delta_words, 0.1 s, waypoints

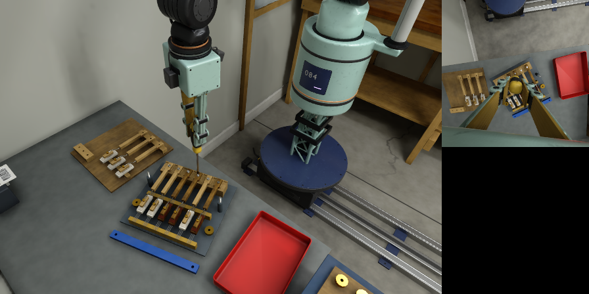R -62 553 591, 0 100 0, 52 0 -85, 31. Base. Camera 785, 1 72 70, 100 -1 0

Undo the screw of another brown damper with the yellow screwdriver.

R up 1 cw 28 close 9 B500500500
